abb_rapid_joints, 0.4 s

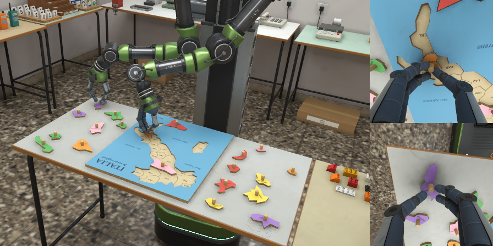R joints 68 -19 108 -6 -51 -159, 206 -512 39, 11 7 -99, -10 99 6, 16, tips 0 -17 145, 12 16 147, -12 15 146. L joints -61 29 50 -28 -105 -50, 365 -193 40, -3 -2 -100, 34 94 -3, 3, tips 0 10 146, 12 -12 148, -12 -7 146. Torso joints 698. Base. Camera 1589 337 828, -83 -25 -49, -33 94 6
T_ROB_R: MoveAbsJ [68.3,-19.4,107.6,-5.8,-51.2,-159.4], vmax, fine, tool0;
T_ROB_R: g_MoveTo 15.6;
T_ROB_R: Set_thumb [0.0,-17.0,145.1];
T_ROB_R: Set_index [11.5,16.1,146.7];
T_ROB_R: Set_middle [-11.5,15.3,146.5];
T_ROB_L: MoveAbsJ [-60.7,29.0,49.6,-28.3,-104.5,-50.3], vmax, fine, tool0;
T_ROB_L: g_MoveTo 2.6;
T_ROB_L: Set_thumb [0.0,10.1,146.0];
T_ROB_L: Set_index [11.5,-11.9,147.8];
T_ROB_L: Set_middle [-11.5,-7.3,145.9];
Set_torso [698.1];
Set_base [0.0,0.0,0.0];

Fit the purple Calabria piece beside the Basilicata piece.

T_ROB_R: MoveAbsJ [68.3,-19.2,105.9,-5.8,-49.6,-159.3], vmax, fine, tool0;
T_ROB_R: g_MoveTo 15.2;
T_ROB_R: Set_thumb [0.0,-16.3,145.0];
T_ROB_R: Set_index [11.5,16.0,146.6];
T_ROB_R: Set_middle [-11.5,15.6,146.6];
T_ROB_L: MoveAbsJ [-61.0,29.2,48.1,-28.7,-102.9,-50.3], vmax, fine, tool0;
T_ROB_L: g_MoveTo 0.0;
T_ROB_L: Set_thumb [0.0,6.6,144.5];
T_ROB_L: Set_index [11.5,-6.2,145.9];
T_ROB_L: Set_middle [-11.5,-7.6,145.8];
